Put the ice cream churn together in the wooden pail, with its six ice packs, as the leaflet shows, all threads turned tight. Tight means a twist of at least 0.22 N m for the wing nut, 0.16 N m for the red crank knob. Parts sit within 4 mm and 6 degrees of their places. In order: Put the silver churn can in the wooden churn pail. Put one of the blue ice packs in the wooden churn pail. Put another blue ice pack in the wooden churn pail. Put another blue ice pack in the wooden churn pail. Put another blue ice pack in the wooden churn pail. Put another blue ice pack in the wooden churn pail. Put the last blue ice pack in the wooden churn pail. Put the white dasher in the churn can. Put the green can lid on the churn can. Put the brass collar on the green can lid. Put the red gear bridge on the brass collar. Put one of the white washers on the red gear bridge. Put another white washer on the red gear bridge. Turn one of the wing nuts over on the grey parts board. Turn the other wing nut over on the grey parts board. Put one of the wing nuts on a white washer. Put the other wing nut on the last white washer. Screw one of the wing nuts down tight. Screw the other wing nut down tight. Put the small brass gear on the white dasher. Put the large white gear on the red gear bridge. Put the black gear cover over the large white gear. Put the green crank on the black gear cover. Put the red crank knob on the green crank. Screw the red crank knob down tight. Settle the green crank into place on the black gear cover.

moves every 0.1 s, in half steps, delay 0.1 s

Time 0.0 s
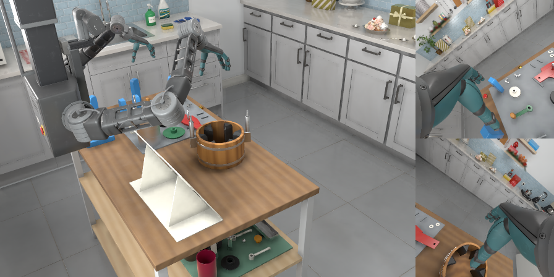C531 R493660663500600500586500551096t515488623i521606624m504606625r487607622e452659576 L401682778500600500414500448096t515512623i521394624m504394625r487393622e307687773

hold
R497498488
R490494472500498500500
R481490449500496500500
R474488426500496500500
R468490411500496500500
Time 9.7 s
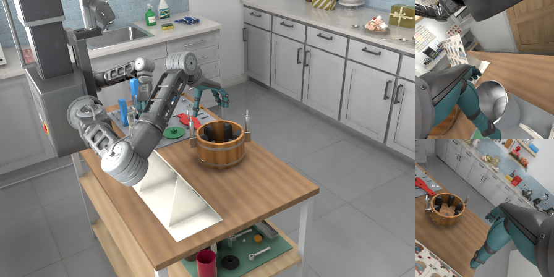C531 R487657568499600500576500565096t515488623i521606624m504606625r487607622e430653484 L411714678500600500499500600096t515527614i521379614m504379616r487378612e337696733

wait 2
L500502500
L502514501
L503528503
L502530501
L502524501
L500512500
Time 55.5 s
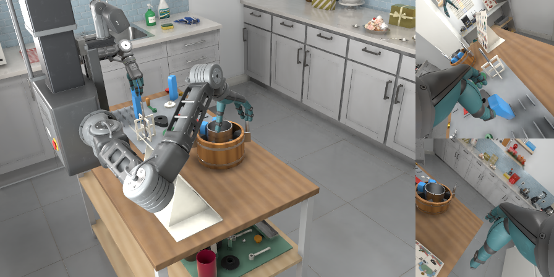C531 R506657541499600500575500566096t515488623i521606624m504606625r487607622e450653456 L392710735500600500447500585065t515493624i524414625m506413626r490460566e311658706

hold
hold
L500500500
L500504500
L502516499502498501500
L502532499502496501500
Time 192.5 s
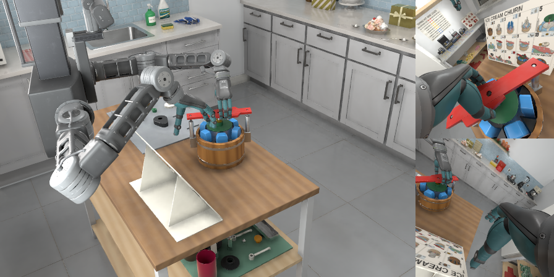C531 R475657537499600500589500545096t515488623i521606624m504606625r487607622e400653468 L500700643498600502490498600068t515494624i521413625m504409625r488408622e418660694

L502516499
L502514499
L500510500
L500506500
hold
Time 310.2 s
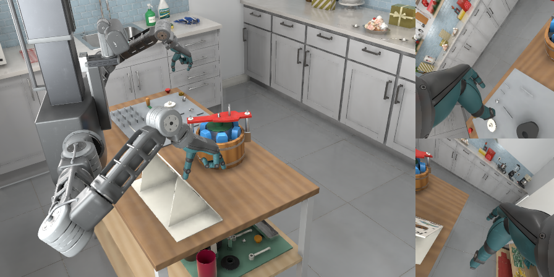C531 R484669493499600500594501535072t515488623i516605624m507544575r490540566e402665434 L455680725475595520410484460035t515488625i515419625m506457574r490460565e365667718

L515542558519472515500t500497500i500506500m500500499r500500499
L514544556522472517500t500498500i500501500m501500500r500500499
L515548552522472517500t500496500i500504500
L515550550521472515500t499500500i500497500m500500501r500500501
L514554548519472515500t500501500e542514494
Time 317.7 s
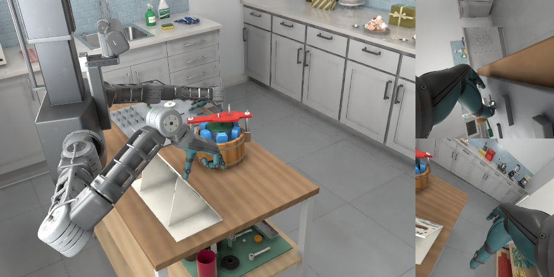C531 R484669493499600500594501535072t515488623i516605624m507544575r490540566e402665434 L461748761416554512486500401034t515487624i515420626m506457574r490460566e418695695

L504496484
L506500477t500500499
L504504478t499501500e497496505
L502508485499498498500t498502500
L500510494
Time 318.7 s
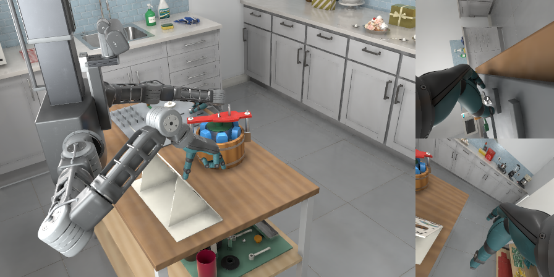C531 R484669493499600500594501535072t515488623i516605624m507544575r490540566e402665434 L462750756417554512487501401033t515487624i515420626m506457574r490460566e418695695

hold
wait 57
L498494501502508501500t500495500i500505500
L498488501506516500500
L494490500508524498500t500495500i500505500
L494496500510526497500t500499500i500501500
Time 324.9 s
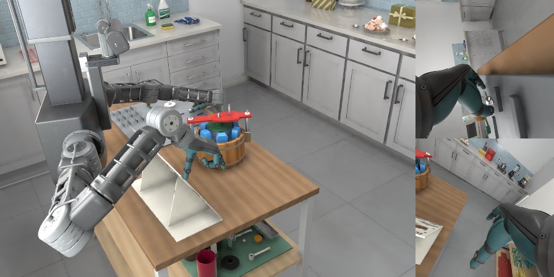C531 R484669493499600500594501535072t515488623i516605624m507544575r490540566e402665434 L462748756418554518481503402028t515483624i515423626m506457574r490460566e414695698

L494502500508520500500t500496499i500506499m500500499r500500499
L498502499504510499500t500498500i500502500m500499500r500500501
L499502498502504499500t500497500i500505500m500500499r500500499
Lt500501500i500499500m500500501r500500501
Lt499500500
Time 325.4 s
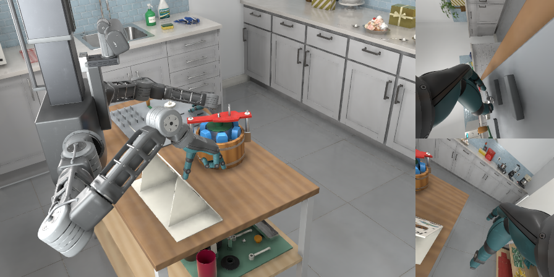C531 R484669493499600500594501535072t515488623i516605624m507544575r490540566e402665434 L461748756422553534466509406022t515479624i515428625m506457574r490460566e405694704

hold
hold
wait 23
L501500502
L501500504
hold
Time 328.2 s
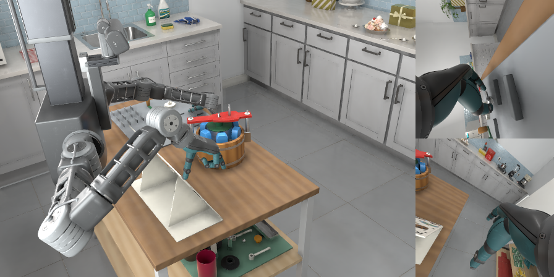C531 R484669493499600500594501535072t515488623i516605624m507544575r490540566e402665434 L461748757422553533466509406023t515480624i515427625m506457575r490460567e405694704

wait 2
Lt501496500i500504500
hold
Lt500496500
Lt500496500i500504500
Li500504500
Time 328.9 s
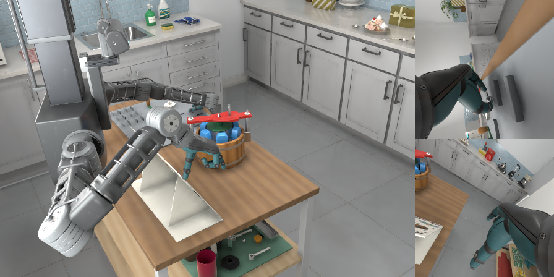C531 R484669493499600500594501535072t515488623i516605624m507544575r490540566e402665434 L461748757422553533466509406017t515476624i515431625m506457575r490460567e405694704

Lt500496500
Lt500496500i499504500
Lt500499500i500504500
Lt500499500i500502500m500500499r500500499
Lt501494498i501506498m500500498r500500498
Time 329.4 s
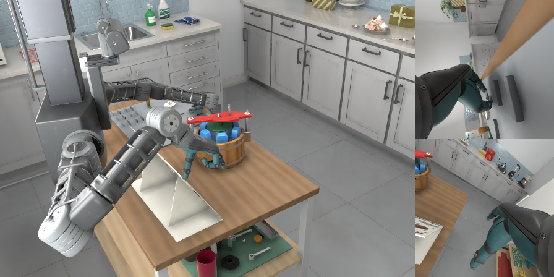C531 R484669493499600500594501535072t515488623i516605624m507544575r490540566e402665434 L461748757422553533466509406013t515474624i515434626m506457575r490460566e405694704

L500500500t501491498i501507498m500500497r500500497
Li501507498m500500497r500500497
Lt501491498i501508498m500500497r500500497
Lm500500497r500500497
Lt501497499i500503499m500500497r500500497
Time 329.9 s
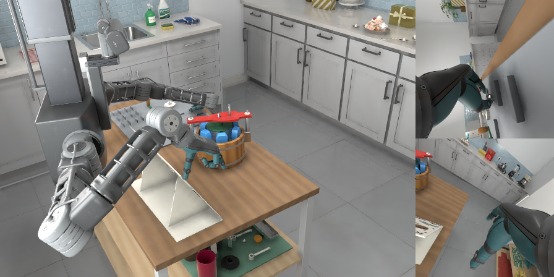C531 R484669493499600500594501535072t515488623i516605624m507544575r490540566e402665434 L461748757422553533466509406007t515469623i516437625m506456570r490460562e405694704

Lt501499500i500501500m500500497r500500497
Lm500500497r500499498
Lt501498500
Lt501497500i500503500m500499500r500499500
Lm500500501
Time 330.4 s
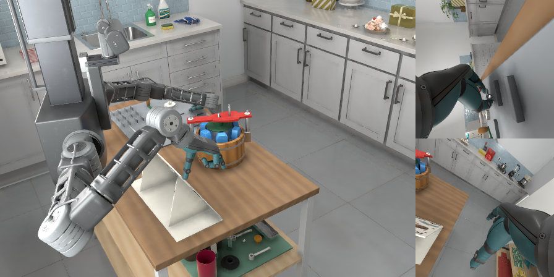C531 R484669493499600500594501535072t515488623i516605624m507544575r490540566e402665434 L461748757422553533466509406009t515470624i516437625m506456566r490459559e405694704

Lr500500501
Lt501496499i501504499
Lt501495499
L500500500
Li500504499
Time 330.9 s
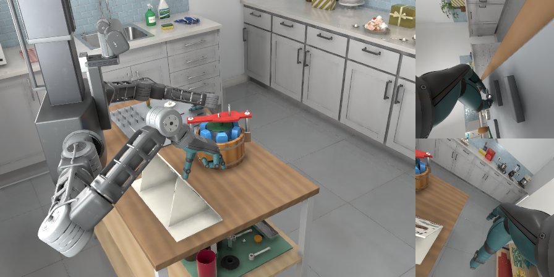C531 R484669493499600500594501535072t515488623i516605624m507544575r490540566e402665434 L461748757422553533466509406008t515470624i516437625m506457567r490459560e405694704

hold
hold
hold
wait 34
Lt501496499
L500494500t500498500i500502500
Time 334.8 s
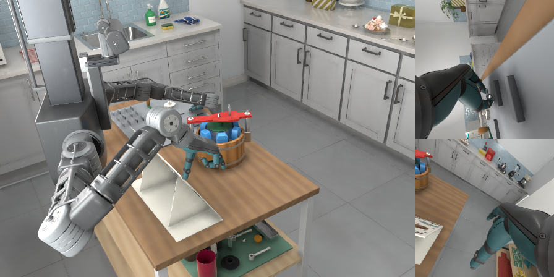C531 R484669493499600500594501535072t515488623i516605624m507544575r490540566e402665434 L461748757422553533466509406008t515470624i515437625m506457567r490459560e405694704

L498486501t500501500i500499500
L492482502497494503500t500503500i500497500
L483484505493486506500t500508500i500492500m500500502r500500502
L475490507490480509500m500501503r500501504
L473498508490478509500m500500505r500501505
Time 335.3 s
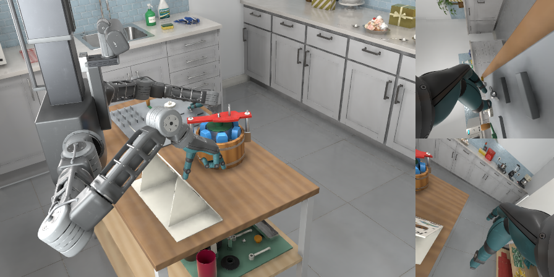C531 R484669493499600500594501535072t515488623i516605624m507544575r490540566e402665434 L458745757418552526472505404014t515474624i516433625m506457568r490459561e406693704

L480500504493486506500m500500504
Lr500500502
Lm500500502r500500501
hold
hold
Lt500501501i499498501
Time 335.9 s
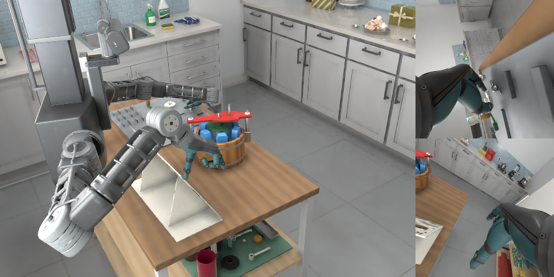C531 R484669493499600500594501535072t515488623i516605624m507544575r490540566e402665434 L455744758415550517480500402019t515477624i515429626m507457574r490460566e407693704

Lt500508502i499491502
Lt500520502i499479501
Lt500529499i500474499
Lt501528497i501474496
Li501484497
hold
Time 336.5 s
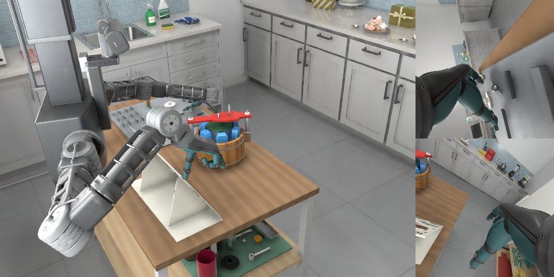C531 R484669493499600500594501535072t515488623i516605624m507544575r490540566e402665434 L455744758415550517480500402068t515510624i515396624m507457574r490460566e407693703

hold
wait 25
L502500501t500495501i500502501
L502500501500502500500t500484501i500512502
L504500499500504500500t500484500i500511502
L502500499500504500500t500487496i500512500
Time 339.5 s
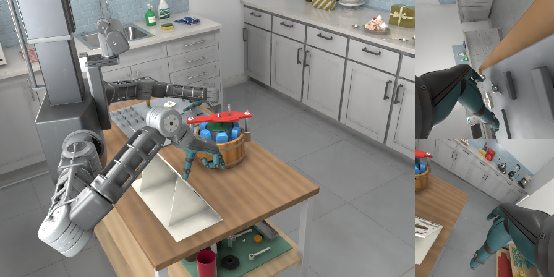C531 R484669493499600500594501535072t515488623i516605624m507544575r490540566e402665434 L455744758415550518479500402058t516502624i515403626m507457574r490460566e407693704

L504500499500504500500t500490490
L504500499500506500500t500489484
L506500498500506500500t500490486i499506489
L506500500500506500500t501489491i501511482
L508500498500508500500t501490497i501510484
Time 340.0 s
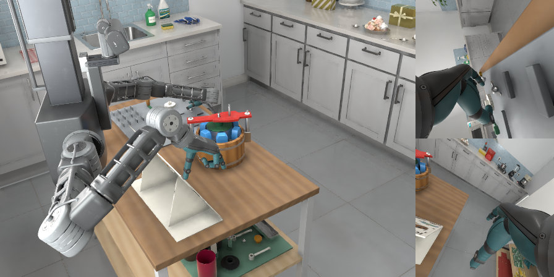C531 R484669493499600500594501535072t515488623i516605624m507544575r490540566e402665434 L456744758416549521475500403035t516485610i515413624m507457574r490460566e406693704

L508500498500508500500t501495499i502509491
L508500498500510500500t500498500i501509498
L510500499500510500500i501505500
L510500499500510500500i500505500
L508500498502510499500i500502500
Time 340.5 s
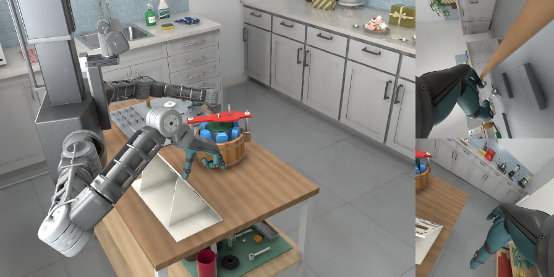C531 R484669493499600500594501535072t515488623i516605624m507544575r490540566e402665434 L459744758418549529466500406019t517477607i517429608m507457574r490460566e405693705

L508500498502508499500i500501500
L508500500500508500500t500498499i500503499m500500499r500500499
L510500499500510500500t500498500i500501500m500499500r500500501
L508500498500510500500t500498499i500503499r500499500
L506500498500508500500t501499500i500499500m500500501r500500501
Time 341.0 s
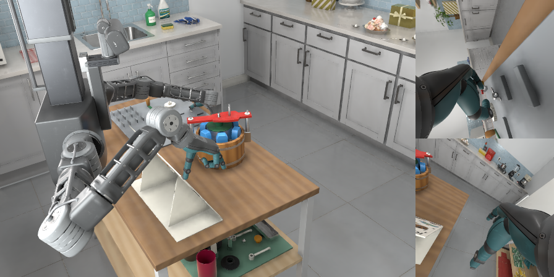C531 R484669493499600500594501535072t515488623i516605624m507544575r490540566e402665434 L461744757421549537458500409016t517475606i517433607m507456574r490460566e403693706

L506500498500506500500
L506500498500506500500
L504500499
L502500501500504500500
hold
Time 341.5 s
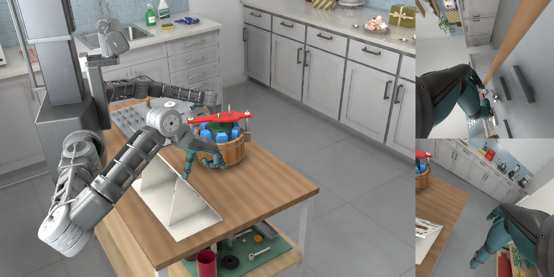C531 R484669493499600500594501535072t515488623i516605624m507544575r490540566e402665434 L463744757423549541453500412015t518474606i517432607m507457574r490460566e402692706

L502500499500502500500
L504500499500502500500
L502500499500502500500
hold
hold
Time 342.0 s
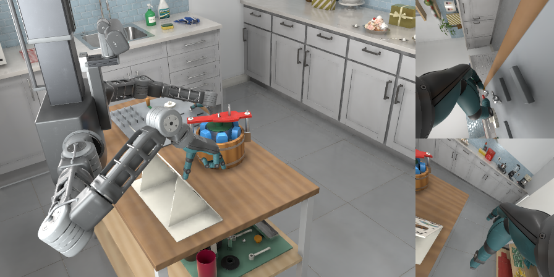C531 R484669493499600500594501535072t515488623i516605624m507544575r490540566e402665434 L464744757424549543451500413015t518474606i517432607m507457574r490460566e402692707

hold
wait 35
L487504504
L473506508499502498500
L463506509497502497500
L463506509
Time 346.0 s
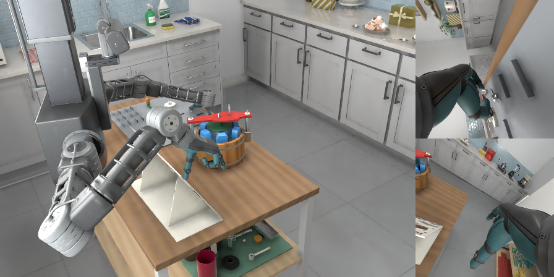C531 R484669493499600500594501535072t515488623i516605624m507544575r490540566e402665434 L460745758425550543450500413015t518474606i517432607m507457574r490460566e397692709

L475514507e480492510
L487522504
L496522501
L499520498
L503514497
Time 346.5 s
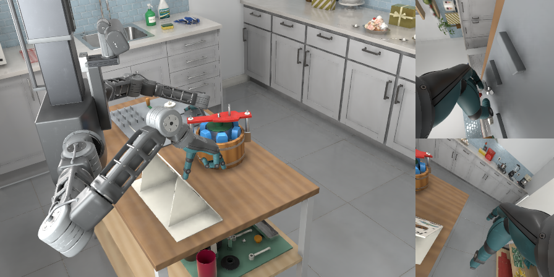C531 R484669493499600500594501535072t515488623i516605624m507544575r490540566e402665434 L455750760425551543450500413015t518474606i517432607m507457574r490460566e394692710

L506510498
hold
L500502500
hold
hold
hold
Lt500501500
Lt500501501
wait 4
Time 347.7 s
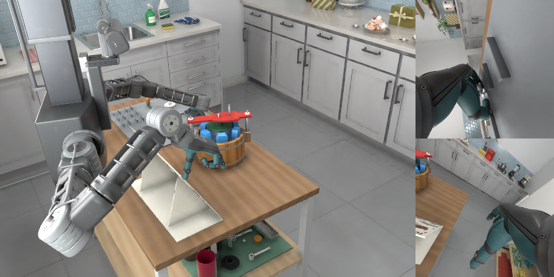C531 R484669493499600500594501535072t515488623i516605624m507544575r490540566e402665434 L455752759425551543450500413016t517475606i517432607m507457574r490460566e395692709

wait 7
Lt500499500
hold
hold
hold
hold
Lt500501500
hold
hold
hold
hold
Lt501495500i501504500
hold
Li500504500
Li500504501
Li500504501
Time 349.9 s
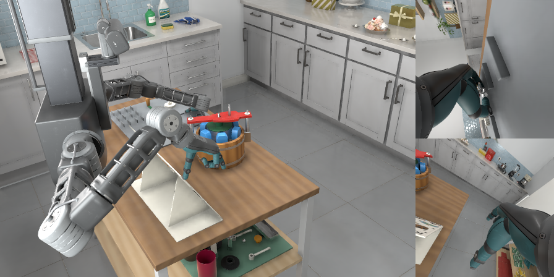C531 R484669493499600500594501535072t515488623i516605624m507544575r490540566e402665434 L455752759425551543450500413010t517471606i518436607m507457574r490460566e395692710

Lt501498500i501505500
Lt501497500i501506500
Lt500496500
Lt500496500
Lt500499499i500502498m500500499r500500499
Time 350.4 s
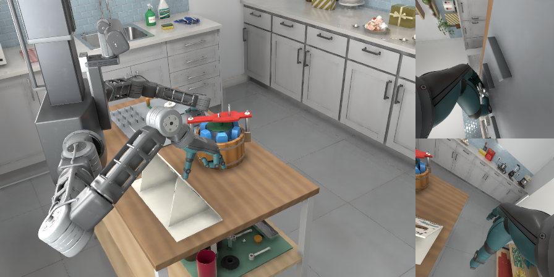C531 R484669493499600500594501535072t515488623i516605624m507544575r490540566e402665434 L456751759425551543450500413004t517468607i518441609m507457574r490460566e395692710

Lt501497498i501504497m500500497r500500497
Lt501498498
Lt501497499i501504499m500500497r500500497
Li500504499m500500497r500500497
Lt500499500m500500497
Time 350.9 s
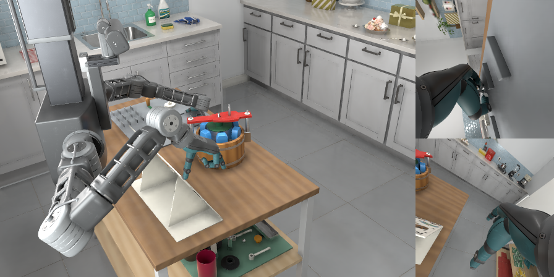C531 R484669493499600500594501535072t515488623i516605624m507544575r490540566e402665434 L456752759425551543450500413001t518466606i519444607m507457570r490460562e395692710

Lt500499500m500500497r500499498
Lt500499500i500501500
Li500502500
Lt500499500
Lt500498500
Li500502500m500499501
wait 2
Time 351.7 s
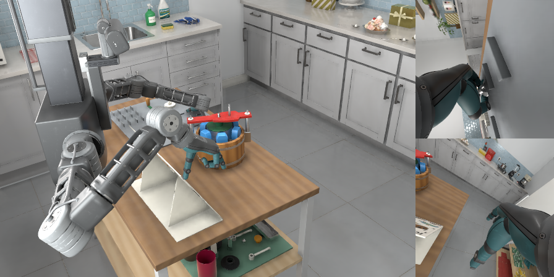C531 R484669493499600500594501535072t515488623i516605624m507544575r490540566e402665434 L456752759425551543450500413000t518463605i519447607m507456568r490459560e395692710

Lt500499499i500502499
Lt500498499i500502499
Li500503499m500500499r500500499
Lt500498500m500500498
Lt500498500i500503499m500500498r500499498
Lm500500498
Li500503499r500499498
Lt500498500m500500498
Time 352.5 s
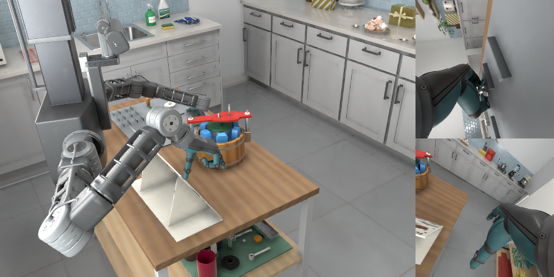C531 R484669493499600500594501535072t515488623i516605624m507544575r490540566e402665434 L456752759425551543450500413000t518461605i519448607m507456566r490458558e395692710

hold
Li501503498
hold
Lt501498499i501504499
hold
hold
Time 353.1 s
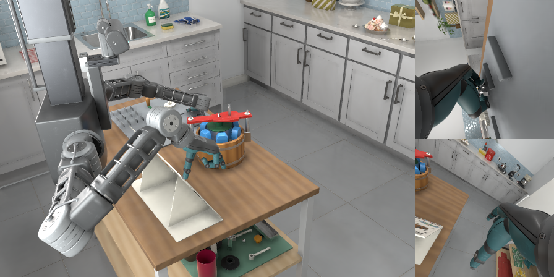C531 R484669493499600500594501535072t515488623i516605624m507544575r490540566e402665434 L456751760425551543450500413000t518460606i520449607m507456564r490458557e395692710

Lt500497499i500504498
hold
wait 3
L496496501
L494490502t500499499i500501499m500500501r500500501
L497476503t500505501i499493500m500500502r500501504
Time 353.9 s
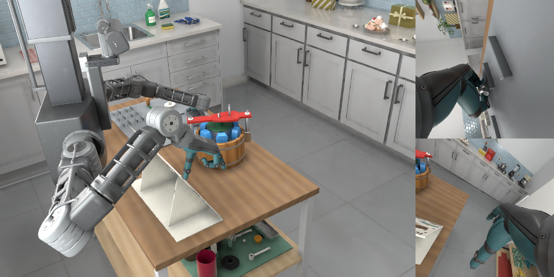C531 R484669493499600500594501535072t515488623i516605624m507544575r490540566e402666434 L455751759425551543450500413000t518461606i519449608m507456564r490458557e394692710

L499466502499502498500t500510500i498486500m499501507r500501505
L502472501493512498500t500511500i498485500m499501505r500501506
L500484500487522498500t500509501r500501505
L499490498484528494500t500505500m500500502r500501504
L501494498481532493500m500500504
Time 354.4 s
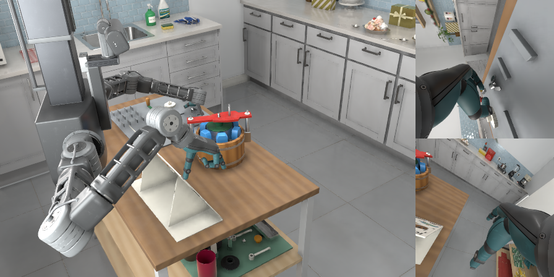C531 R484669493499600500594501535072t515488623i516605624m507544575r490540566e402665434 L455745760433557548438495421013t517473607i517433608m506457570r490459565e386687714

L502496499482532495500
L502496499482532495500
L502496499481532493500
L502496499481530493500
L502498499481530493500
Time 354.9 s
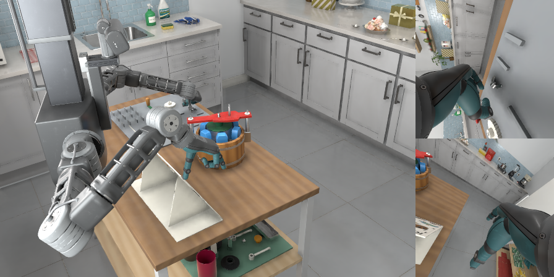C531 R484669493499600500594501535072t515488623i516605624m507544575r490540566e402665434 L457744760453569555417487445014t518473606i517433608m506457574r490460566e373680717

L502498499481532493500
L502498499482532495500
L502498499482532495500
L502498499481532493500
L502498499481530493500
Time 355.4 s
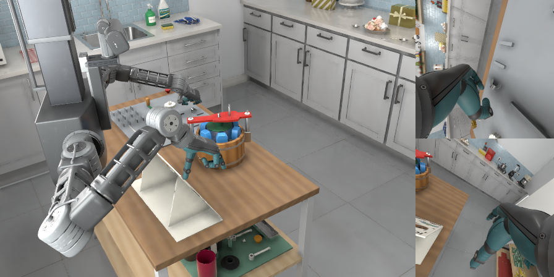C531 R484669493499600500594501535072t515488623i516605624m507544575r490540566e402665434 L458744759473580554404485476014t518474606i517433608m506457574r490460566e362674718

L502500499481530493500
L502500499482532495500
L502498499482532495500
L502500501481532493500
L502500501481532493500
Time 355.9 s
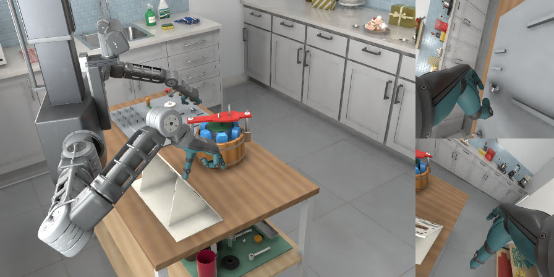C531 R484669493499600500594501535072t515488623i516605624m507544575r490540566e402665434 L460745759493590544401488507014t518474606i517433608m506457574r490460566e357670718

L502500499482532495500
L504502499482532495500
L504502499482530495500
L503500497482528495500
L503500497486522496500
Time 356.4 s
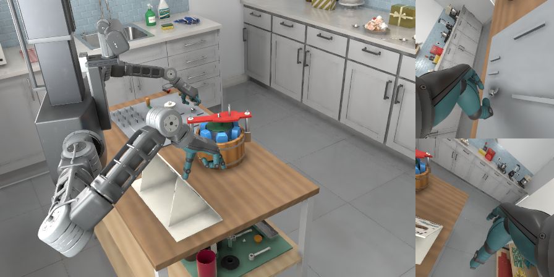C531 R484669493499600500594501535072t515488623i516605624m507544575r490540566e402665434 L461745758508596528407497536014t518474606i517433608m506457574r490460566e359672718

L502500499493512498500
L500500500498504499500
hold
hold
hold
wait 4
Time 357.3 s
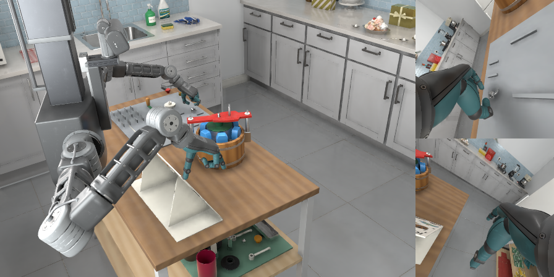C531 R484669493499600500594501535072t515488623i516605624m507544575r490540566e402665434 L461745758510596524409499541014t518474606i517433608m506457574r490460566e360672718

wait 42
L502502499505508496500
L502506499512518492500
L499508498516522489500
L499508498515524487500
L502506499517526487500
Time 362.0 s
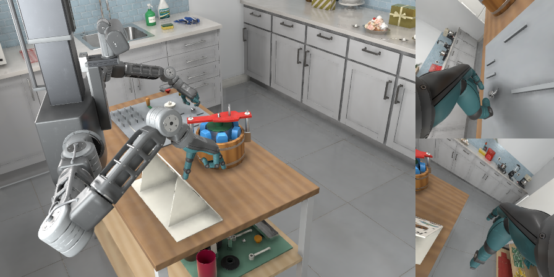C531 R484669493499600500594501535072t515488623i516605624m507544575r490540566e402665434 L462746758522592532417501555014t518474606i517433608m506457574r490460566e359672718

L502506501517526487500
L502508499517524487500
L500508500517524487500
L500508500516522489500
L501506502512518490500
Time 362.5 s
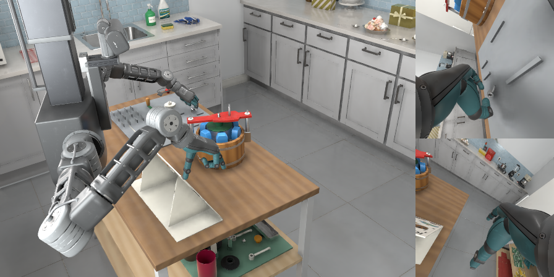C531 R484669493499600500594501535072t515488623i516605624m507544575r490540566e402665434 L463748758539584538430500572014t518474606i517433608m506457574r490460566e358672718

L502502499507512494500
hold
hold
hold
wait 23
L500510500
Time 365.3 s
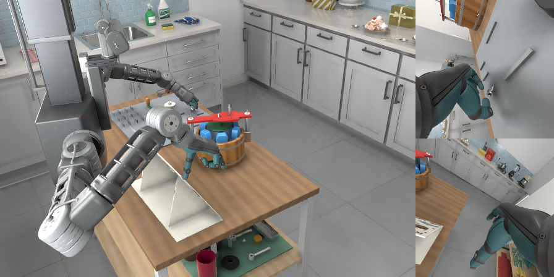C531 R484669493499600500594501535072t515488623i516605624m507544575r490540566e402665434 L463748758545581539435499576014t518474606i517433608m506457574r490460566e359672718

L500520500500502500500
L499522498
L499518498500502500500
L500512500
hold
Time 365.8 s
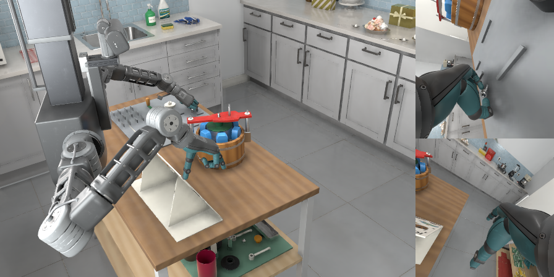C531 R484669493499600500594501535072t515488623i516605624m507544575r490540566e402665434 L463753758545581538437499577014t518474606i517433608m506457574r490460566e360674718

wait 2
Lt500497500i500503500
Lt500496500i501505500
hold
Lt500497500i501505500
Li500505500
